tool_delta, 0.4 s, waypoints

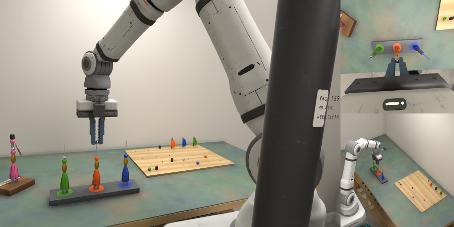R -210 200 699, 0 100 0, 90 0 43, 10. Base. Camera 376, 1 15 99, 100 -6 0

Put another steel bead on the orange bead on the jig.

R500500530500500500490 B500500500
